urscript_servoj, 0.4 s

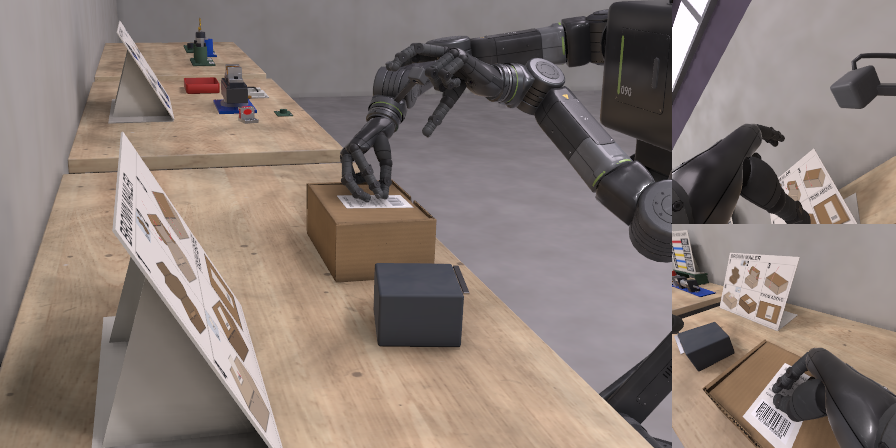R joints 82 20 -87 75 76 -38 54, 591 68 111, -14 55 -83, 97 26 1, 5, tips 15 39 124, 24 51 126, 7 66 124, -10 40 66, -22 39 60. L joints 46 27 -45 122 -30 -77 51, 566 156 283, 84 22 -49, -50 -1 -86, 96, tips 15 12 123, 23 -105 124, 6 -106 126, -10 -40 66, -21 -39 59. Torso joints 303. Base. Camera 979 1391 495, -22 -93 -31, -97 23 1
servoj([1.4294, 0.3425, -1.5146, 1.3073, 1.3308, -0.6670, 0.9441]) # right
rq_move(241) # right
set_thumb([0.015, 0.039, 0.124]) # right
set_index([0.024, 0.051, 0.126]) # right
set_middle([0.007, 0.066, 0.124]) # right
set_ring([-0.010, 0.040, 0.066]) # right
set_little([-0.022, 0.039, 0.060]) # right
servoj([0.8039, 0.4694, -0.7807, 2.1236, -0.5161, -1.3484, 0.8856]) # left
rq_move(0) # left
set_thumb([0.015, 0.012, 0.123]) # left
set_index([0.023, -0.105, 0.124]) # left
set_middle([0.006, -0.106, 0.126]) # left
set_ring([-0.010, -0.040, 0.066]) # left
set_little([-0.021, -0.039, 0.059]) # left
set_torso([0.303])
set_base([0.000, 0.000, 0.0000])

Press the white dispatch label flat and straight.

servoj([1.4388, 0.4141, -1.5237, 1.5065, 1.2035, -0.7136, 1.1323]) # right
rq_move(255) # right
set_thumb([0.015, 0.046, 0.123]) # right
set_index([0.023, 0.047, 0.124]) # right
set_middle([0.006, 0.065, 0.124]) # right
set_ring([-0.010, 0.041, 0.065]) # right
set_little([-0.021, 0.039, 0.059]) # right
servoj([0.8041, 0.4692, -0.7807, 2.1275, -0.5163, -1.3515, 0.8835]) # left
set_base([0.000, 0.000, -0.0002])
